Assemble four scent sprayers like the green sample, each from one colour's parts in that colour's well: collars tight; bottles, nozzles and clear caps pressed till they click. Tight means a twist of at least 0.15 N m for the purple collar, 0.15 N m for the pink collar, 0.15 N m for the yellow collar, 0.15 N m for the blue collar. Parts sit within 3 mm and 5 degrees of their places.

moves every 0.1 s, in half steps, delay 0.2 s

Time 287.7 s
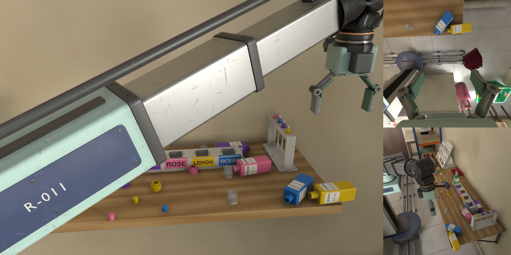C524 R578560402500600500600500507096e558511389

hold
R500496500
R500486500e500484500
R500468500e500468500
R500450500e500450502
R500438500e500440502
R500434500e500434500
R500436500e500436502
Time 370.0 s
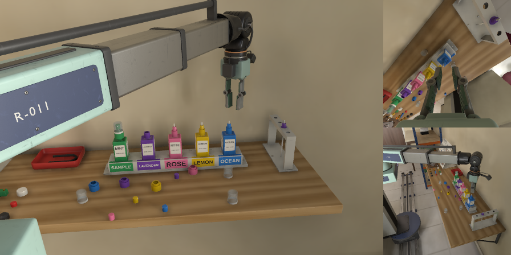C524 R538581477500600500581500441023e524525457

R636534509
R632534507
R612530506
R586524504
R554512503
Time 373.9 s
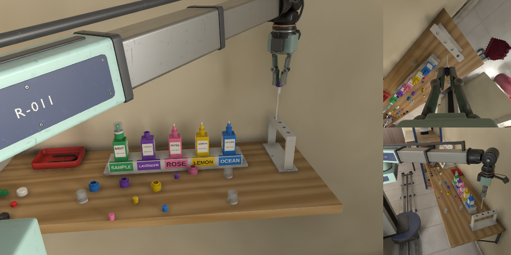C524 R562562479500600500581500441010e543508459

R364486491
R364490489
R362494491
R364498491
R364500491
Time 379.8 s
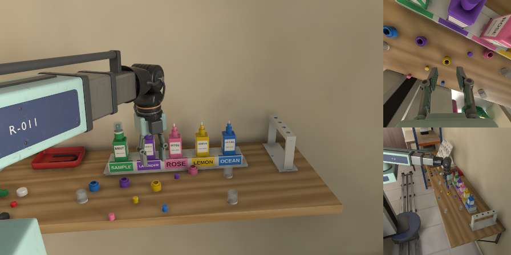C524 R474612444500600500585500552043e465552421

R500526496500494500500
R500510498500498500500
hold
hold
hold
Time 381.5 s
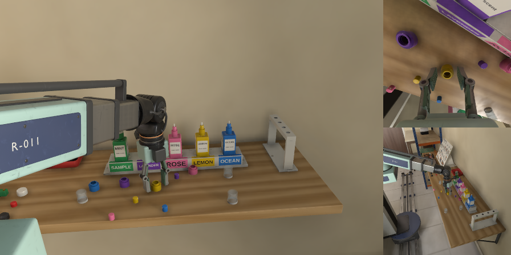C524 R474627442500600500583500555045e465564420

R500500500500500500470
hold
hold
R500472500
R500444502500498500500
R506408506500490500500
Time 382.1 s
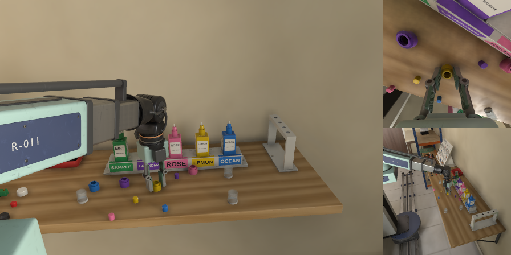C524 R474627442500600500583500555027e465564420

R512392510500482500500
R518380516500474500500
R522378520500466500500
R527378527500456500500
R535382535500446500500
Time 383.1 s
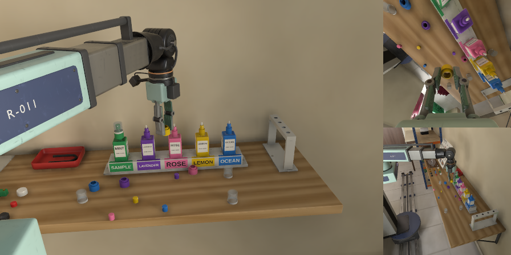C524 R486584453500600500537500593027e477528432

R582502578500376500500
R579512574502380500500
R571520567500390500500
R553528551500416500500
R533532533500446500500
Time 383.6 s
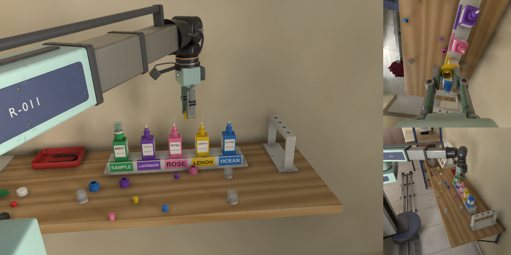C524 R503583470500600500451500587027e493528449

R518528516502472498500
R508518506502486498500
hold
R500502502500498500500
hold
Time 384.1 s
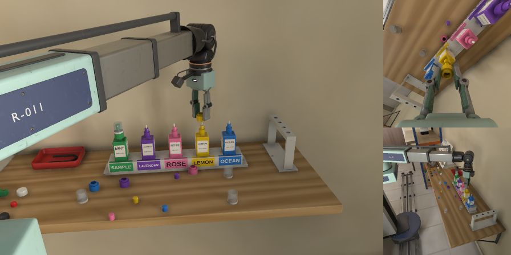C524 R509588475500600500425500567027e497532453

hold
R500500500
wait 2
R502516500
R502530500498500502500
R502538500
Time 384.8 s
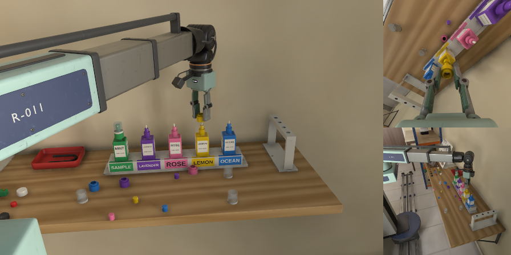C524 R509588475500600500425500566027e497532453

R502534500
R500526500
R500518500
R500512500
hold
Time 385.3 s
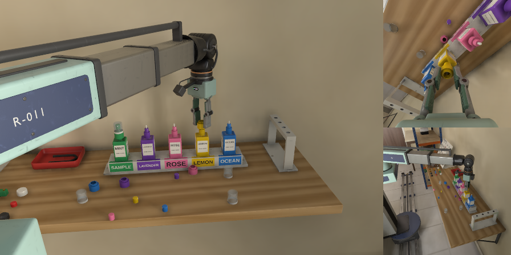C524 R509595475499600499425500566027e498538454

hold
hold
R500502500
R498506500502500498500
R498508500
R498508500502508498500
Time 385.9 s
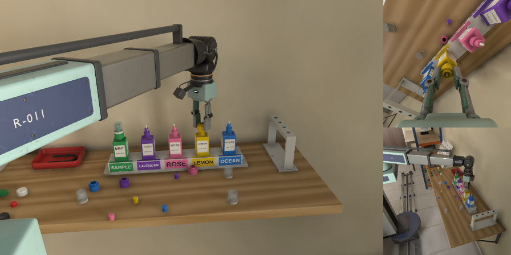C524 R509597476500600499425500566027e498539454

R500504500500550500500
R500504500500598500500
R500504500500634500500
R500504500500648500500
R500504500500652500500
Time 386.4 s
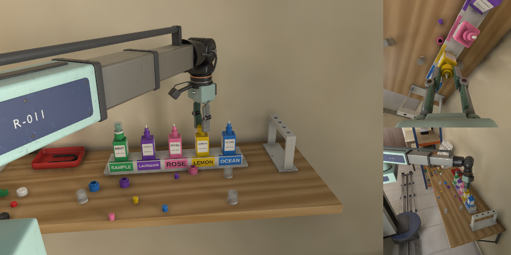C524 R509597475500600500460500592027e497540453

R500504500500654500500
R500504500500654500500
R500504500500654500500
R500504500500654500500
R500504500500654500500
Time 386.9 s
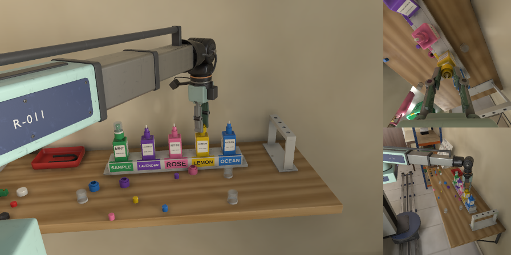C524 R509597475500600500556500583027e497540453

R500504500500654500500
R500504500500652500500
R500504500500652500500
R500504500500652500500
R500504500500654500500
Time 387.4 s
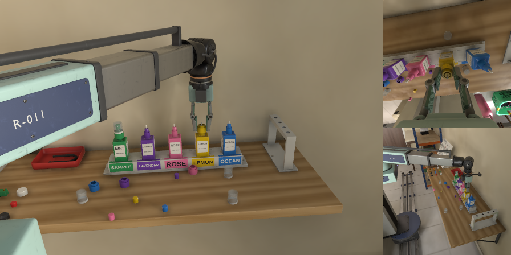C524 R509598475500600500599500486027e497540453

R500504500500654500500
R500504500500654500500
R500504500500654500500
R500504500500654500500
R500504500500654500500
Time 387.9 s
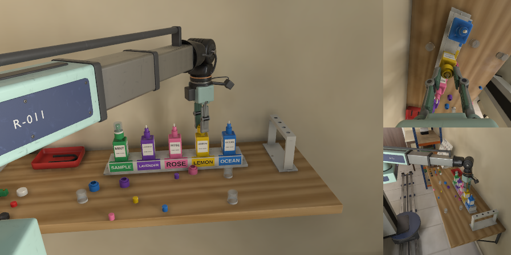C524 R509598475500600500519500402027e497540453

R500504500500654500500
R500504500500652500500
R500504500500652500500
R500504500500644500500
R500504500500604500500
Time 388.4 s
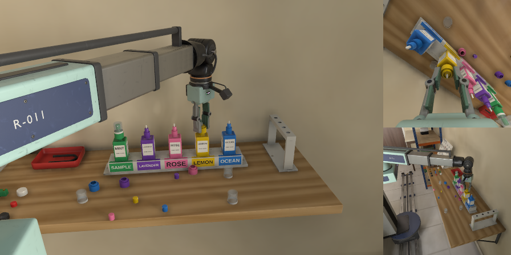C524 R509598475500600500427500431027e497540453

R500504500500556500500
hold
hold
hold
R500504500500550500500
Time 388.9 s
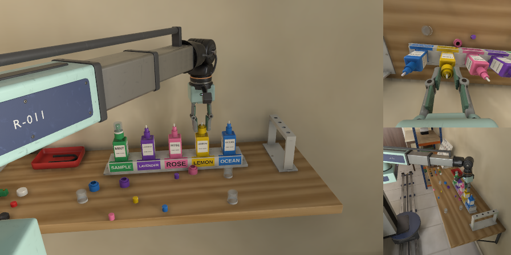C524 R509598476500600500402500482027e497540453

R500504500500592500500
R500504500500590500500
R500504500500552500500
hold
hold
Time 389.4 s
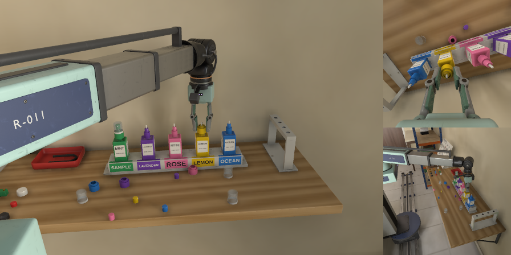C524 R509598476500600500403500525027e497540453

hold
R500500500
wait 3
R500500500500500500510
R500500500500500500509
hold
hold
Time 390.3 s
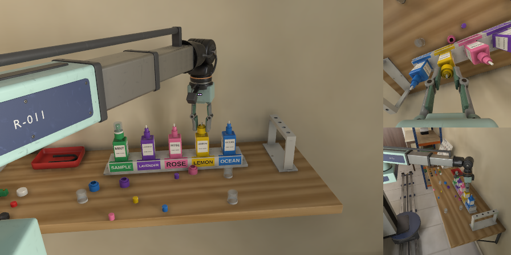C524 R509598476500600500404500526036e497540453

R500500500500496500500
R500502500500460500500
R500502500500412500500
R500502500500370500500
R500502500500352500500
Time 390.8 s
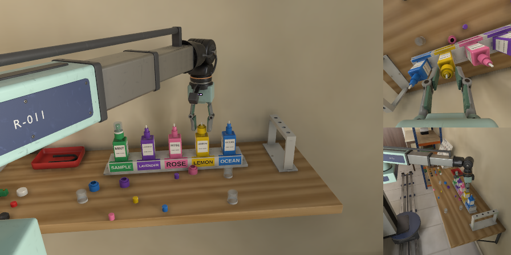C524 R509598475500600500401500515037e497540453

R500500500500348500500
R500500500500348500500
R500500500500348500500
R500500500500348500500
R500500500500348500500
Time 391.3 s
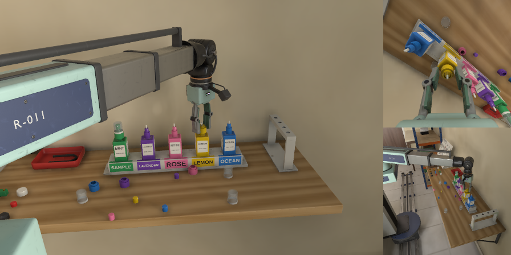C524 R509598476500600500448500414037e497540453

R500500500500346500500
R500500500500346500500
R500500500500346500500
R500500500500348500500
R500500500500348500500
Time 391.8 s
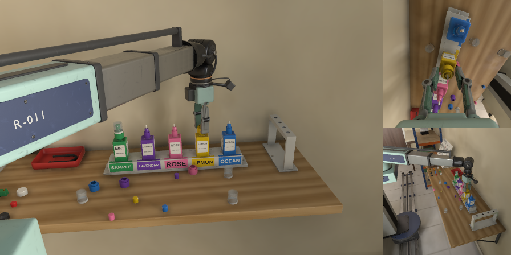C524 R509598476500600500555500416037e497540453

R500500500500348500500
R500500500500348500500
R500498500500348500500
R500498500500346500500
R500500500500346500500
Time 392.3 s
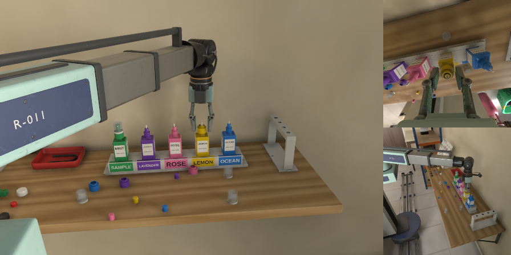C524 R509598475500600500600500501037e497540453

R500500500500346500500
R500500500500348500500
R500500500500348500500
R500500500500348500500
R500500500500348500500
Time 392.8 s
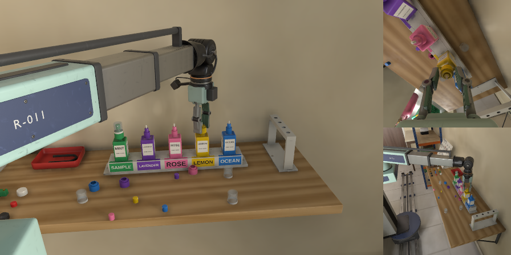C524 R509598475500600500542500591037e497540453

R500500500500348500500
R500500500502350500463
R500500500502386500500
R500500500500436500500
hold
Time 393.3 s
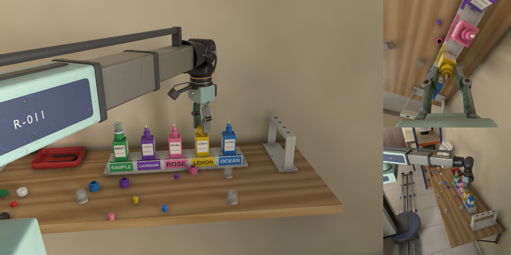C524 R509598476500600500438500578037e497540453

hold
R500500500500500500500
R500500500500504500500
R500500500500540500500
R500500500500588500500
R500502500500628500500
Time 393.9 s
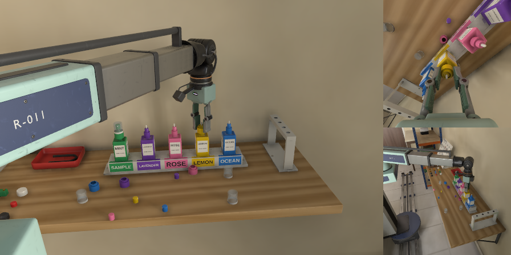C524 R509598476500600500426500567027e497540453

R500502500500646500500
R500502500500652500500
R500502500500654500500
R500502500500654500500
R500502500500652500500
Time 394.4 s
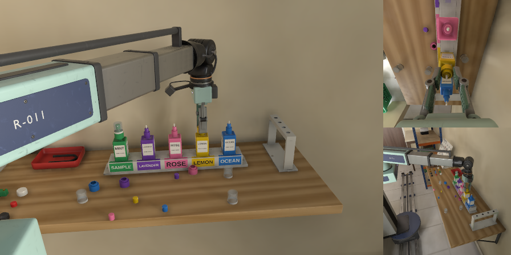C524 R509598475500600500510500599027e497540453

R500502500500652500500
R500502500500652500500
R500504500500654500500
R500504500500654500500
R500504500500654500500
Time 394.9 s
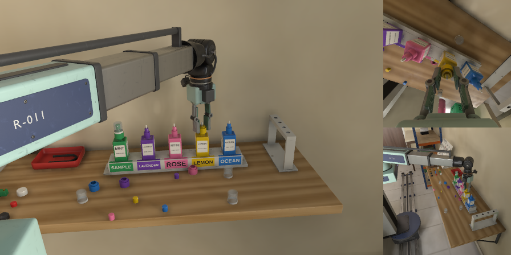C524 R509598475500600500590500544027e497540453

R500504502500652500500
R500504502500652500500
R500504500500652500500
R500504500500654500500
R500504500500654500500
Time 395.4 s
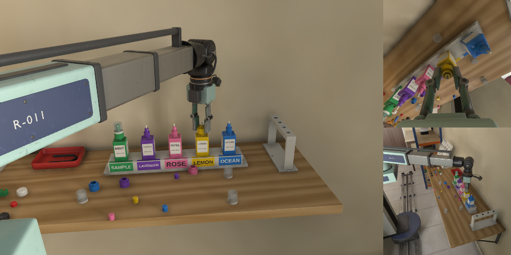C524 R509598475500600500572500430027e497541454

R500504500500654500500
R500504500500652500500
R500504500500652500500
R500504500500652500500
R500504500500654500500
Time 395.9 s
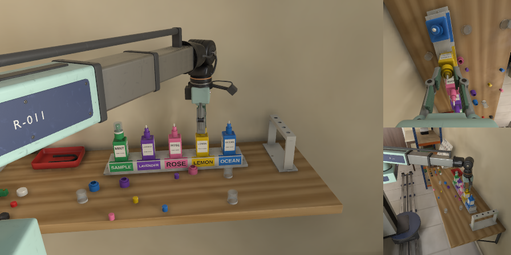C524 R509598475500600500468500405027e497541453

R500504500500654500500
R500504500500654500500
R500504500500650500500
R500504500500612500500
R500502500500564500500
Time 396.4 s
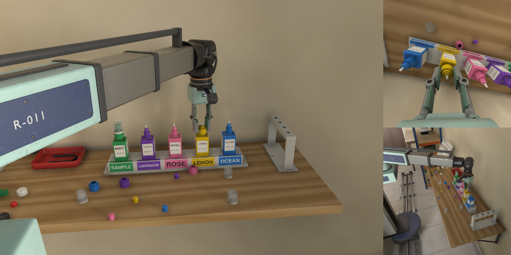C524 R509599475500600500401500488027e497541453

hold
hold
hold
R500502500500500500510
hold
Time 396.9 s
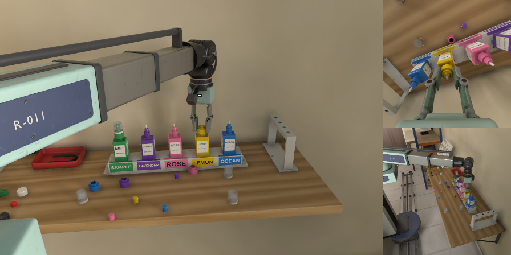C524 R509599475500600500404500527027e497541453

hold
hold
R500500500500496500500
R500500500500458500500
R500500500500410500500
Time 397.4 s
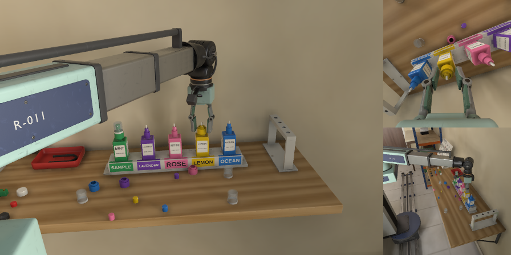C524 R509599475500600500404500526037e497541453

R500498500500370500500
R500498500500354500500
R500498500500350500500
R500500500500352500463
R500500500500388500500
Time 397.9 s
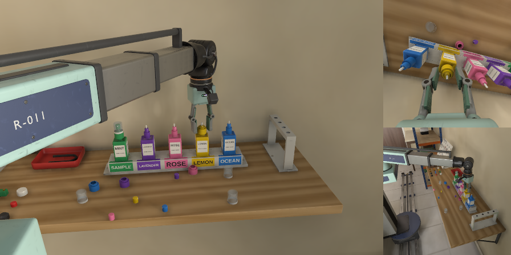C524 R509599475500600500416500446037e497541453

R500500500500436500500
R500500500500476500500
R500500500500496500500
R500500500500530500500
R500500500500570500500
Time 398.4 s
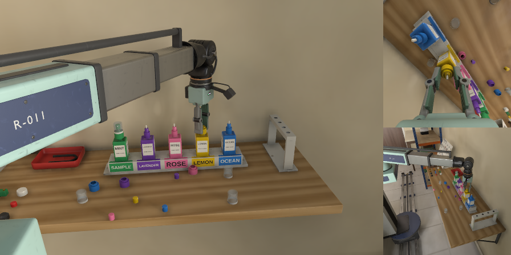C524 R509599475500600500453500412028e497541453

R500500500500602500500
R500502500500614500500
R500502500500616500500
R500502500500614500500
R500502500500588500500
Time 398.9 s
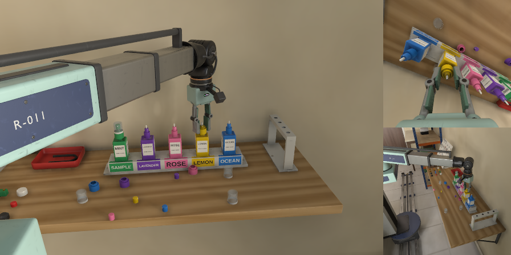C524 R509599475500600500409500459028e497541453

hold
hold
R500502500500504500500
hold
hold
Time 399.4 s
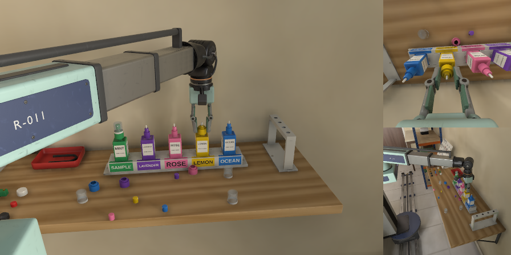C524 R509599475500600500400500496028e497541453

R500502500500508500500
R500502500500514500500
R500502500500516500500
hold
hold
hold
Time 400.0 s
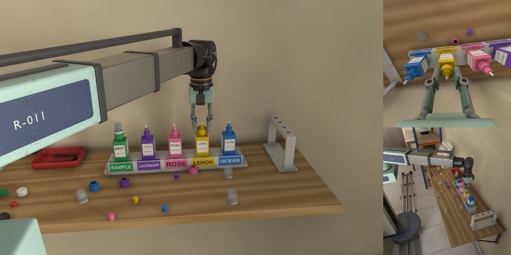C524 R509599475500600500400500502028e497541453

R500502500500502500512
hold
hold
hold
hold
hold
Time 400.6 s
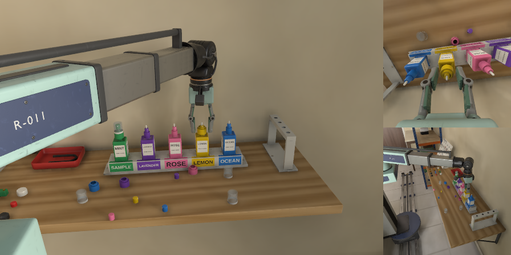C524 R509599475500600500400500503040e497541453

R500472500500496500500
R500446498502488500500
R496434494504458500500
R494444488508424498500
R492462486510396498500
R490476482512380496497
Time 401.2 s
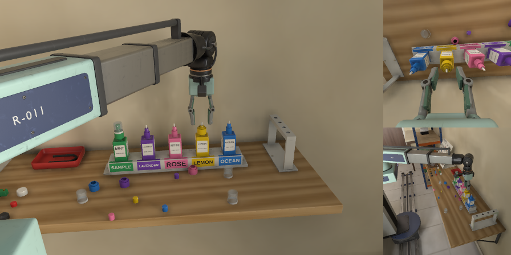C524 R509591475500600502400500490040e497535452

R490486482514374494500
R490492482514372490500
R490496482516374488500
R490498484514374486500
R488500484516374484500
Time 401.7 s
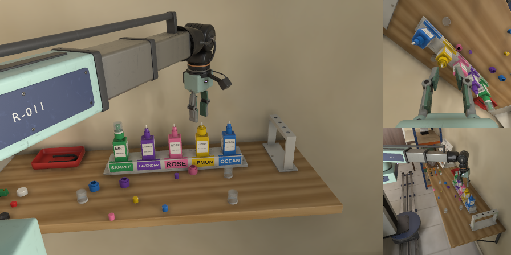C524 R506586471499599512452509413037e495531442

R490502482516374480500
R490506482516374478500
R490514482517374474497
R490526482517376472500
R490540482517376470500
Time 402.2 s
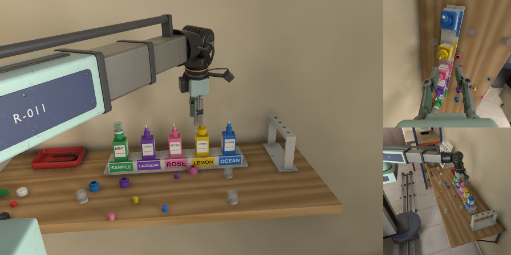C524 R504587467497598521542521412037e493532433

R490562482517380470500
R490586484515386470500
R492606486515400470500
R492616488513416474500
R494604490510434478500
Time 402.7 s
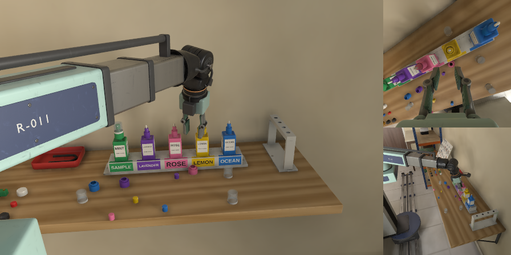C524 R502601464496595530597511477034e492545425

R496582492506452484500
R498552494504470490500
R498528496502484494500
R500512498
hold
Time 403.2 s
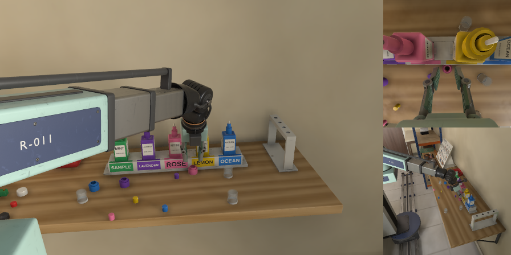C524 R501617462495594533599501512034e491559422

R500502500500498500500
hold
hold
hold
hold
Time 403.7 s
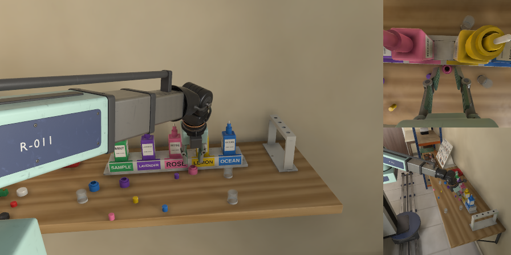C524 R501618462495594534599500514034e491560422

R500516500
R500534500
R500546500
R500544500
R500530500
hold
R500506500
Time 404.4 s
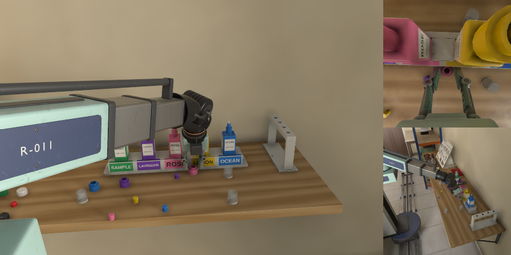C524 R501625462495594534599500514034e491566422

hold
R500500500500500500466
hold
hold
hold
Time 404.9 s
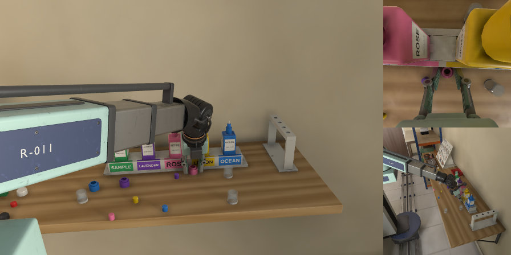C524 R501627462495594534599500514029e491567422

hold
hold
R500476500
R500448500
R500416500
R500398500
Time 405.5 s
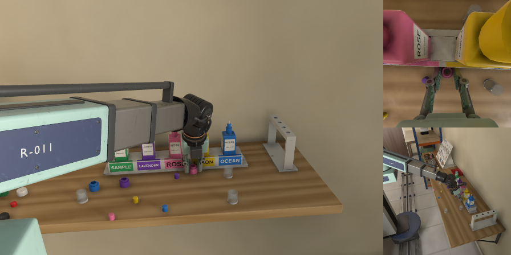C524 R501625462495594534599500514027e491567422

R500386500
R500380500
R498378502
R494378506
R478386518
